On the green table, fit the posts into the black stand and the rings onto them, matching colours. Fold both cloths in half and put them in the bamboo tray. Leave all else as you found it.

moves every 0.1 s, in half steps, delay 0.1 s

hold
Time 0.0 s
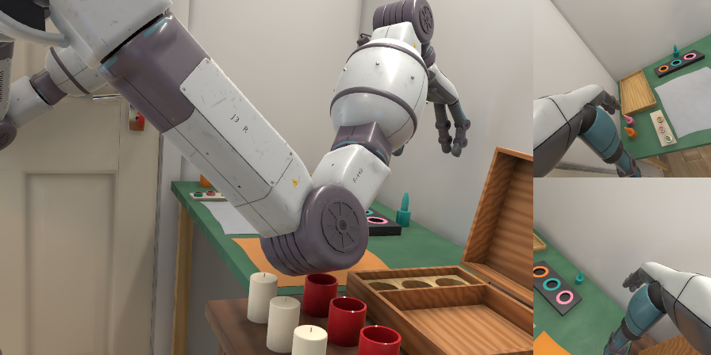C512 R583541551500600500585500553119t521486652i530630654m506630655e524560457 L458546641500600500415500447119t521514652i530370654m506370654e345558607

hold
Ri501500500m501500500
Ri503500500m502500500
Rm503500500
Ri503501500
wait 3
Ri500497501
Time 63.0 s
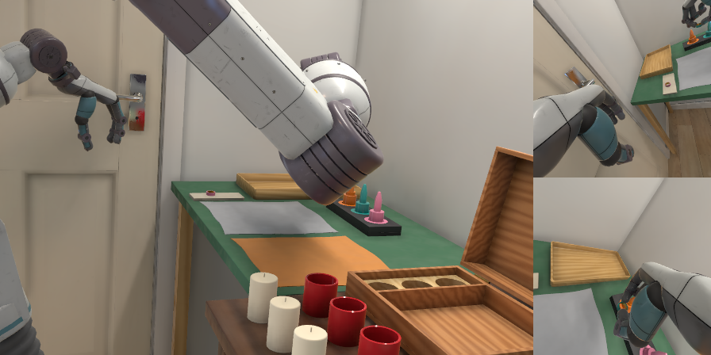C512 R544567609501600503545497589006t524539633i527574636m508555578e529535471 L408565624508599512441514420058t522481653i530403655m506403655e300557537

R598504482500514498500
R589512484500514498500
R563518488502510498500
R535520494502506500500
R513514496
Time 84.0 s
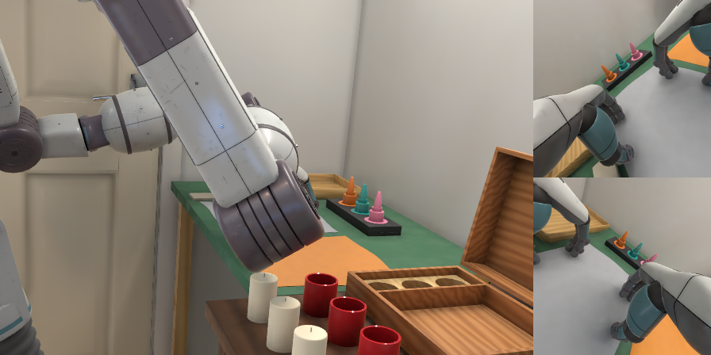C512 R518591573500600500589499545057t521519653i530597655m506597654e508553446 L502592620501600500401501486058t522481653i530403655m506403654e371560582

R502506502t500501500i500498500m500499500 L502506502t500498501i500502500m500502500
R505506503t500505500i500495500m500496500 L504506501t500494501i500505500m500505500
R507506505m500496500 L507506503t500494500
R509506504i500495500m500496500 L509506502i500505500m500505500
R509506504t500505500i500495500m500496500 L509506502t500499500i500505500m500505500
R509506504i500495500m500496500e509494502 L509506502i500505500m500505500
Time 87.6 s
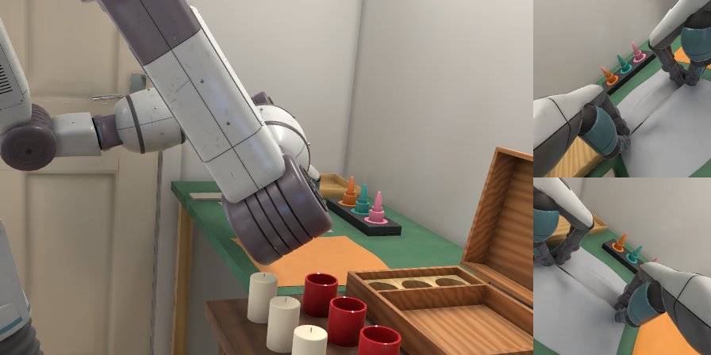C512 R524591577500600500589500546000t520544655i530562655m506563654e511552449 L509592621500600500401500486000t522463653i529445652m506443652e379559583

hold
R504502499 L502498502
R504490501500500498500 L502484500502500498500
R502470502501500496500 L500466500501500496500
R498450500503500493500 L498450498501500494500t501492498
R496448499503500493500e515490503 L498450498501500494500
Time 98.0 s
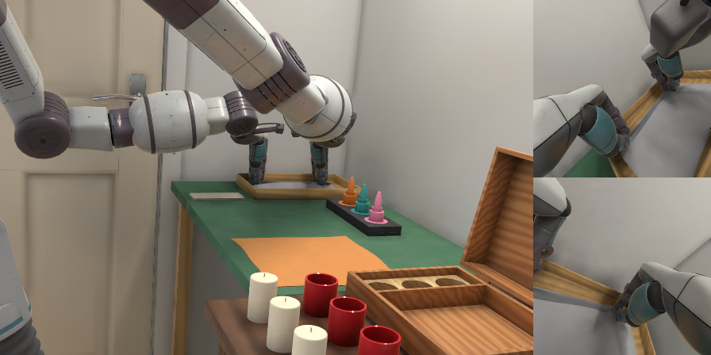C512 R546587680508596526496474597000t520545655i530562655m506562654e505513539 L503588666511596524490526404000t521460652i529443653m506444652e384553591

hold
hold
hold
hold
R502498502 L500498500
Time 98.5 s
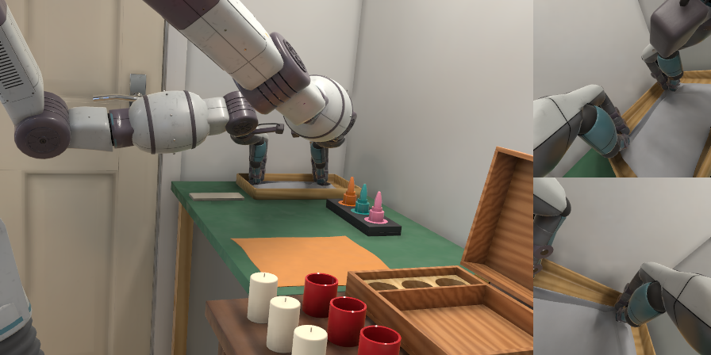C512 R546587680508596526496474597000t520545655i530562655m506563654e505513539 L503588666511596525490526404000t521460652i529443653m506444652e384553591

hold
hold
hold
hold
R500498500t503515495i499493497m500498498 L500498500t501495499i500502499m500498501
Rt502505497i500503500m500506500 L500496500t501499500i501489503m500489502
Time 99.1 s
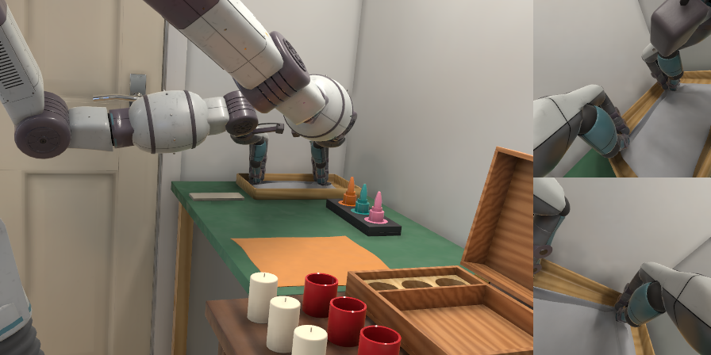C512 R546587680508596526496474597000t520545655i530562655m506563654e505513540 L503588666511596525490526404000t521460652i529443653m506444652e384553591

Rt502493498i500515501m500514500 Lt500504501i501481502m500482502
Rt502489499i500518501m500514500 Lt500506501i500481501m500478502
Rt501487500i500520500m500514500 Li500482500m500485501
Rt500493500i500508499m500508500 Li500489500m500492500
Rt500498500m500504500 Lt500501500
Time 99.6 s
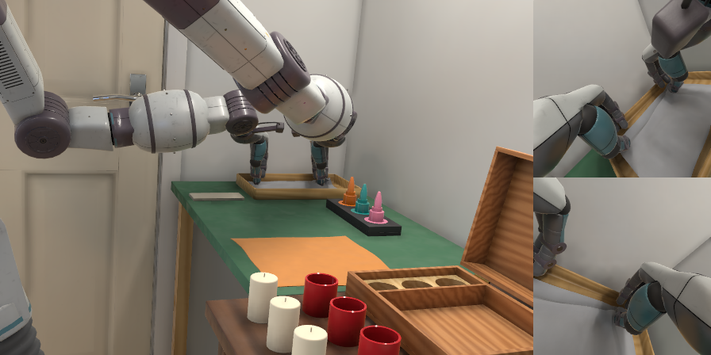C512 R547587680508596526496474597022t522537653i530580655m506578654e505513540 L503588666511596525490526404021t521464653i529425654m506421655e384553591

hold
Ri500499500
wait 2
R502486498 L502488498
R501470496 L501472496
R504444491 L502444491
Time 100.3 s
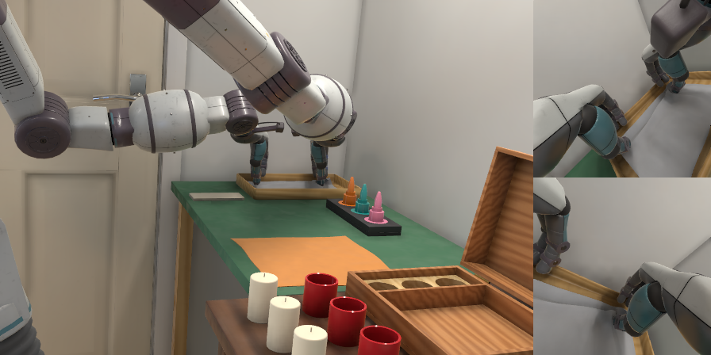C512 R547585680509596526496474597027t522535653i530581655m506582654e508513537 L503586666511596525490526404026t521465653i530418655m506419654e384553592

R505426483t500497500i500503500m500502500 L503426485t500501500i500499499m500498500e505488515
R509422458500506500500t500494500i500506500m500506500 L503422471498506502500t500505500i500495499m500495500
R508434433498510502500t500491500i500509500m500509500 L500434457498512502500t500508500i500492500m500492500
R510466409499514504500t500489500i500510500m500511500 L500462443496518503500t500511500i500490500m500490500
R510484399499518504500t500489500i500510500m500510500 L499484439496522503500t500511500i500489500m500489500
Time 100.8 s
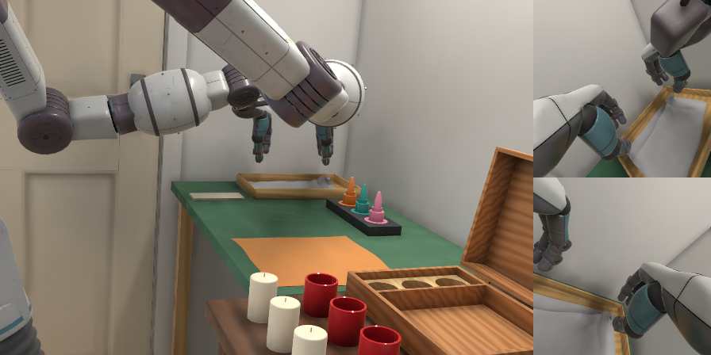C512 R548567669510596525501475597040t521528653i530589655m506589654e522519516 L504569658512596523484525405037t521471653i530413654m506413654e383552594

R509500393496520503500 L499498437496524503500t500509500i500492500m500492500
R509498395496520503500 L501498439498524502500m500495500e469506500
R507498393496518503500 L503498438498522502500e474504501
R506502391496518503500e522526398 L503500438496522503500
R506502391497520505500 L505500438496524503500
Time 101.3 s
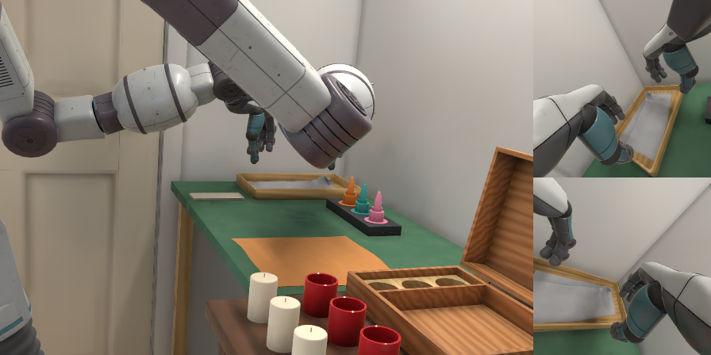C512 R550566644512597522517476596058t521519653i530597655m506597654e528528493 L503567643514597520465523409057t521481653i530403654m506403654e376554593

R507500393497520505500 L505498440496524503500
R503500394496520503500 L505500438496524503500
R501502392494520503500 L507502438496524503500
R501502392494520503500 L509500439498522502500
R501502392496520503500 L511498439498522502500
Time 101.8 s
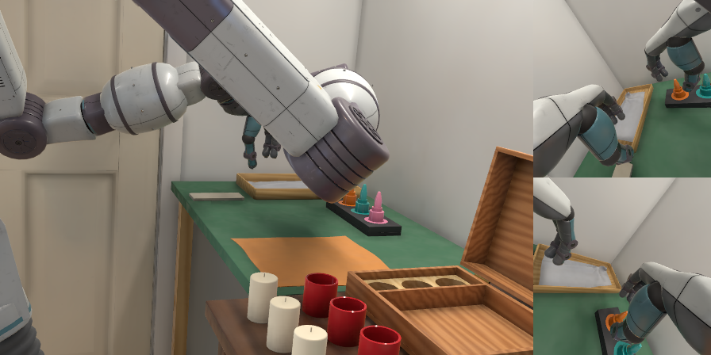C512 R551566615513598518535479591058t521519653i530597655m506597654e530534467 L505568626515598514445520419058t521481653i530403654m506403654e372555592

R499502392497520505500e501500406 L513500437496524503500e495496505
R499502392497520505500 L513498437496524503500
R499500392496520503500 L515498436498524502500
R494504391494520503500 L515502436498524502500
R494500391497520505500 L516498434498524502500
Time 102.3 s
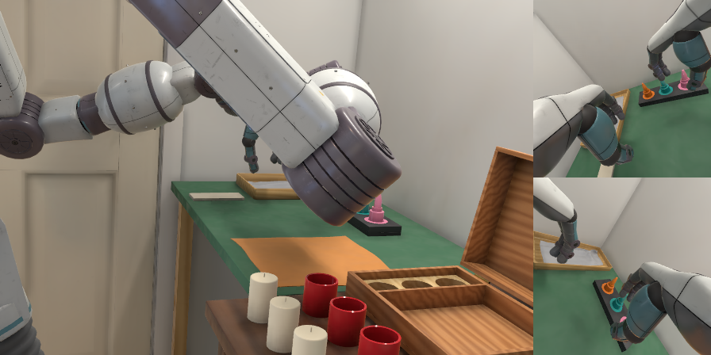C512 R550566586514598514552481583058t521519653i530597655m506597654e529534442 L508567609515598510429518432058t521481653i530403654m506403654e371555592

R494500391497520505500 L518498434499524504500
R494502391496520503500e494472410 L520500431499524504500
R493502394496520503500 L522500431498524502500e519496503
R490502392497522505500 L522498431498524502500
R488502392497522505500 L522498429499524504500
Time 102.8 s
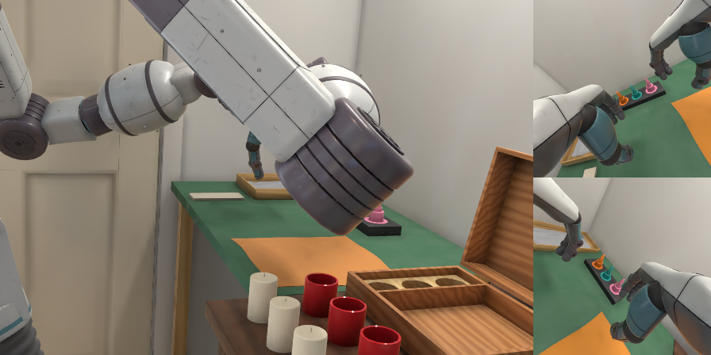C512 R547566557513599510567483572058t521519653i530597655m506597654e526529417 L513567591514599506415516450058t521481653i530403654m506403654e375555592

R488502392497522505500 L523500427499526504500
R488500392497522505500 L525498426498526502500
R488502390497522505500e493430416 L527500424498526502500
R486506393497522505500e495420420 L526502422499524504500
R486520399495520507500 L529516424499524506500
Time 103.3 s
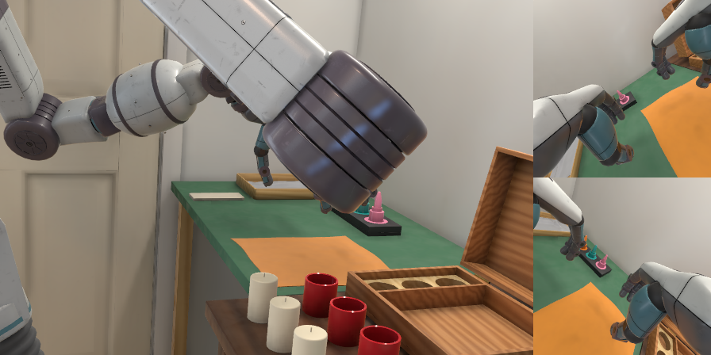C512 R543566529511599508581487557058t521519653i530597655m506597654e522515393 L519567571512599503405513471058t521481653i530403654m506403654e382554591

R487538409494518509500 L526536430499522508500
R492562434492514512500 L519562450498516513500e528500489
R497574464492508512500 L514572475497508515500
R502562487492504510500 L507560493498504511500
R502540498495502507500 L502540500499502506500
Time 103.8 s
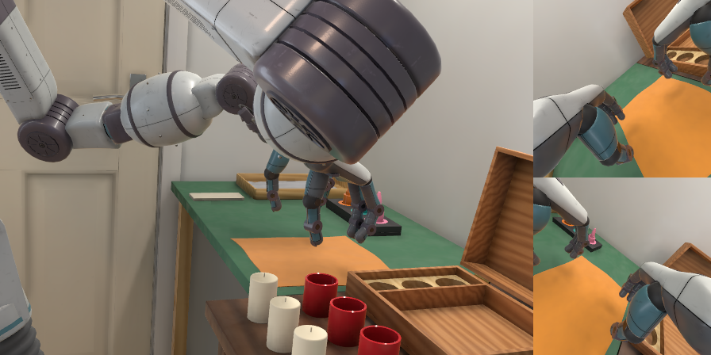C512 R540577509503600503589496546058t521519653i530597655m506597654e519503380 L524578555503600501401503486058t521481653i530403654m506403654e391554587

R500518502 L500518502498500502500
hold
R500500498
hold
R500502500 L500502500
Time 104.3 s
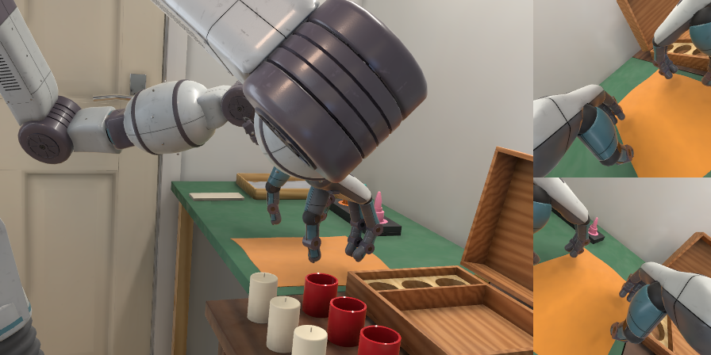C512 R540583508500600501589499545058t521519653i530597655m506597654e518507381 L524584555500600500401500487058t521481653i530403654m506403654e392555586

R502512500498498500500 L500514500
R504526499 L502526498
R504534499 L502536498500498500500
R504536499 L502536500
R502528500 L502528500
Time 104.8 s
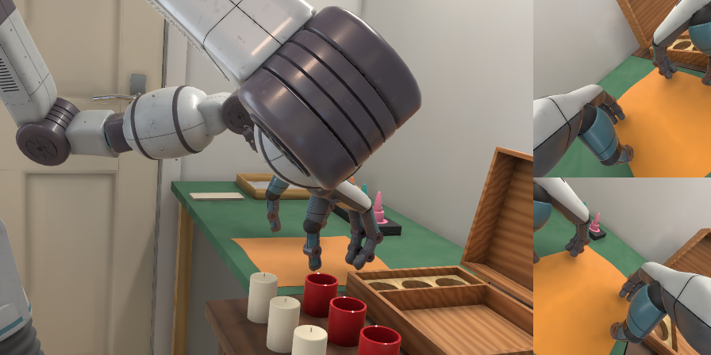C512 R540588508500600499589500546058t521519653i530597655m506597654e516510382 L524590555500600500401500486058t521481653i530403654m506403654e390556584

R500518500e498506502 L502518500
hold
hold
R500506500 L500506500500500500500i500499500
hold
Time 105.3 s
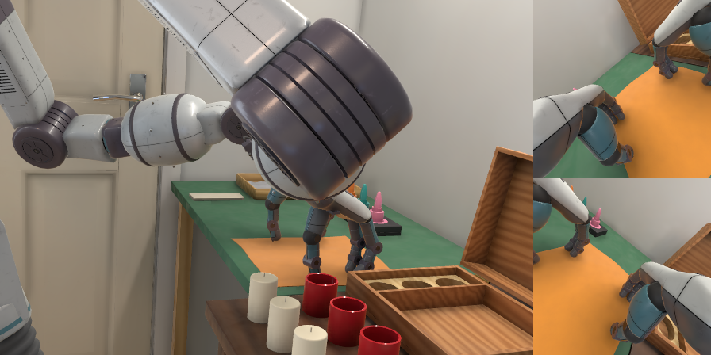C512 R541591508501600500589499546058t521519653i530596654m506597654e515511382 L525592555501600500401501486057t521481653i530403654m506403654e390557584

Ri500501500
Rm500501501 L500506500t501500501
Rt500503501i500499501m500499501 Lt501498500i500501500m500501500
R502504500t500505500i500496500m500496500 L502506502t501495500i500505500m500504500
R504506501i500495500m500495500 L506506501
R507506503t500505500i500494500m500495500 L508506501m500505500
R507506503m500495500 L509508502i500505500m500505500
R507506503t500504500i500495500m500495500 L509508502i500505500m500504500
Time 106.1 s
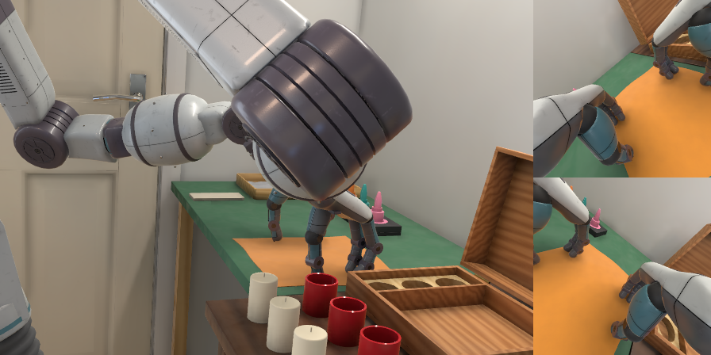C512 R541591509501600500589499546051t521522653i530593655m506593654e516511383 L525592555500600500401500486054t521481653i530406654m506406654e391557583

R507506503t500505500i500494500m500495500 L509508502t501499500i500504500m500505500
R507506503m500495500 L509508502i500504500m500504500
R507506503t500505500i500495500m500495500 L509508502i500504500m500504500
R507508503t500505500i500494500m500495500 L509508502i500504500m500504500
R509508504t500506500i500494500m500495500 L509508502t500497500i500504500m500504500
